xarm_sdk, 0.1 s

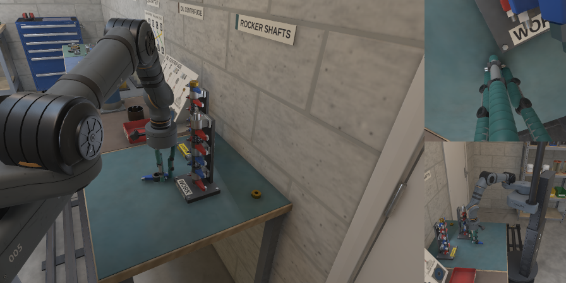R 255 490 19, 0 0 -100, 70 -71 0, 24. Base. Camera 428 -250 608, -1 86 -51, 100 3 3
arm.set_servo_cartesian([254.5, 490.1, 18.8, -180.0, 0.1, 44.4])
arm.set_gripper_position(158)
base.move(0.0, 0.0, 0.0)

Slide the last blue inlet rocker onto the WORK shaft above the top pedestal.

arm.set_servo_cartesian([254.6, 490.4, 52.6, -179.2, -1.6, 48.0])
arm.set_gripper_position(0)
base.move(-0.1, 0.1, 0.0)
